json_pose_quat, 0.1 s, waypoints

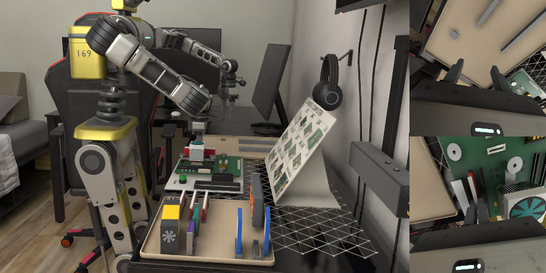R 280 146 813, 0 0 -100, -1 -100 0, 5. L 382 392 911, 0 0 -100, 47 -88 0, 62. Base. Camera 392 -1267 1228, -6 97 -25, 100 7 2
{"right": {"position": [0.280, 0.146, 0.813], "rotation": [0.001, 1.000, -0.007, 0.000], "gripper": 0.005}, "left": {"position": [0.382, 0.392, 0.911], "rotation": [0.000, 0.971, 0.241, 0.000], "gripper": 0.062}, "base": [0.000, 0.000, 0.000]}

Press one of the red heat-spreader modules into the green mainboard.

{"right": {"position": [0.280, 0.145, 0.814], "rotation": [-0.001, 1.000, -0.009, -0.002], "gripper": 0.015}, "left": {"position": [0.381, 0.391, 0.911], "rotation": [-0.001, 0.971, 0.240, 0.001]}}
